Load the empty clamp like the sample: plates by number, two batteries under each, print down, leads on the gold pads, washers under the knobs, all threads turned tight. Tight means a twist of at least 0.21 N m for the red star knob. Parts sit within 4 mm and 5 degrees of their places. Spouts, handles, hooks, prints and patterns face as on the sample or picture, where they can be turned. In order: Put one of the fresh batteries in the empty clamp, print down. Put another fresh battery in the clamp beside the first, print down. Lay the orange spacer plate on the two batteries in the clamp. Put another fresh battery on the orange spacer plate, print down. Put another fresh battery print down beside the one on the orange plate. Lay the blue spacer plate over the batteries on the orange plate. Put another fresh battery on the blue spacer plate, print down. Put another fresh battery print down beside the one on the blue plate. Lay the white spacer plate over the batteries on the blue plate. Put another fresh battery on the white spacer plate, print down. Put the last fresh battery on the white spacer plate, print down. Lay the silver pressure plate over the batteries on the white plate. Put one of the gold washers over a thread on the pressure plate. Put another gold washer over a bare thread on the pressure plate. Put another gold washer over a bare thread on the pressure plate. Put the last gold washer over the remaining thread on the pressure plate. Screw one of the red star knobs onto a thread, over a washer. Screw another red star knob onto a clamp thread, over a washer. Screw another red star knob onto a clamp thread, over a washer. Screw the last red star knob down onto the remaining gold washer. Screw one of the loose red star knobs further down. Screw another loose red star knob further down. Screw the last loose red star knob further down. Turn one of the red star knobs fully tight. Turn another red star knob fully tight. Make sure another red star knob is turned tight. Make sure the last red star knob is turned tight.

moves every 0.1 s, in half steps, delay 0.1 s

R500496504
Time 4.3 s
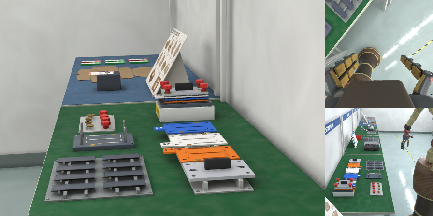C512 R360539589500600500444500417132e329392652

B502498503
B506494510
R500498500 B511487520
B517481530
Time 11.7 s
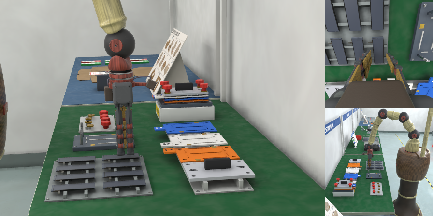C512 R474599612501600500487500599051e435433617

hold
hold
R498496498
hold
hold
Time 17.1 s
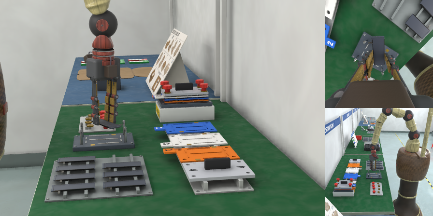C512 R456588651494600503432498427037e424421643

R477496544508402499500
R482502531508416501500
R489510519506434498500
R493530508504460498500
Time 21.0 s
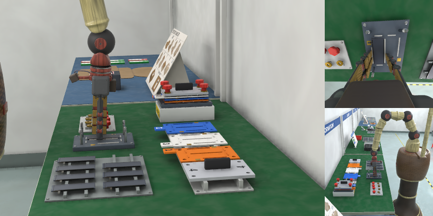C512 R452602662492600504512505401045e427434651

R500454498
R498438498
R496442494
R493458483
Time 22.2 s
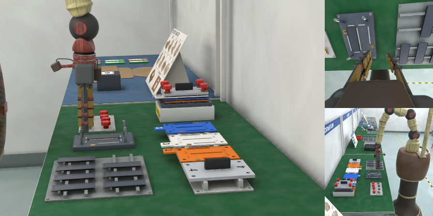C512 R444589633496600503510503401051e418420630

R471530398496500498500e517526425
R474544408496502498500e525540434
R481542434e522540449
R489530461e514530469
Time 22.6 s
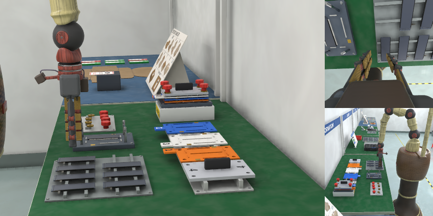C512 R439595612498600501510501401051e420424615

R495510484
hold
R498496502498500498500
hold
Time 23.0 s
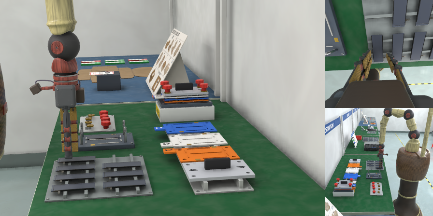C512 R437599607499600500510501400051e421427610

hold
hold
hold
R498498500
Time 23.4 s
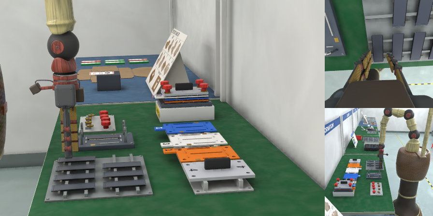C512 R437599607499600500510500400051e421427611

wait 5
R498496502
hold
hold
R498498502
hold
hold
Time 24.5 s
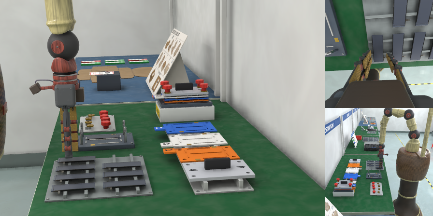C512 R437599607499600500510500400051e421427611

R500506502
R502514502
R502516502
R502512502
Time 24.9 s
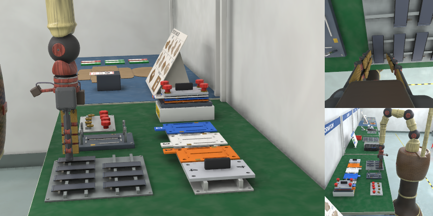C512 R438601607499600500510500400051e422429611

R498508502
R498504502
R498500500
hold
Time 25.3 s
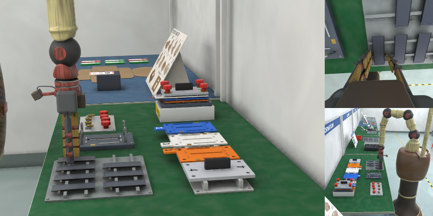C512 R438603608499600500510500400051e423431611

hold
R498498500500500500480
hold
hold
hold
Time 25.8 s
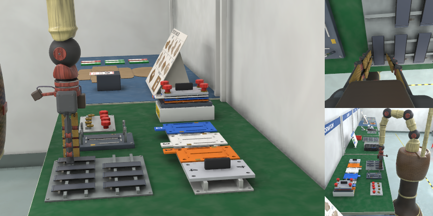C512 R438603607499600500510500400050e423431611

hold
hold
hold
hold
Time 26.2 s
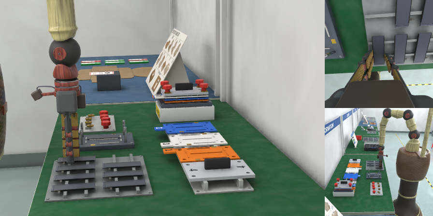C512 R438603607499600500510500400038e423431611

R500498500500500500492
hold
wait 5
R498490500
R498480502
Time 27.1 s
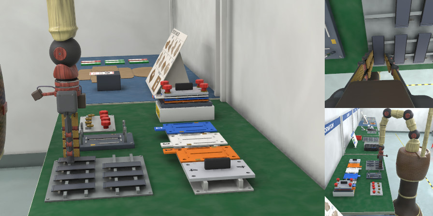C512 R438603607499600500510500400037e423431611

R500456506
R501438514
R510432535
R516442557502500502500
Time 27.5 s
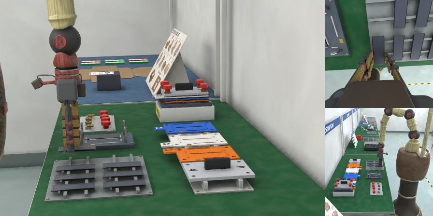C512 R438594609499600500510500400037e419424613

R526464580504498504500
R529484596506498506500
R533496603506498506500
R533498605506498504500
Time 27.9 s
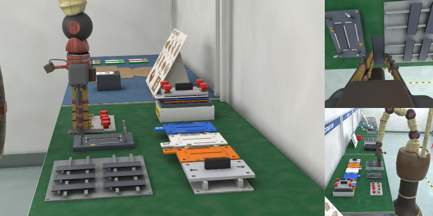C512 R444588626496600501510501401037e418418624

R531498600506498504500
R527498594506500504500
R523508574506500502500
R516522551
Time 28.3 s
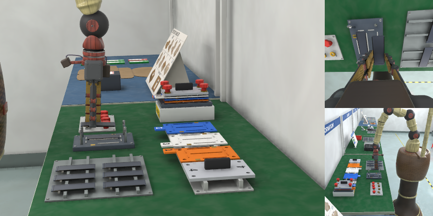C512 R450588646493600503511504401037e421420638

R506542525
R503552508502500500500
R498548498
R498532496
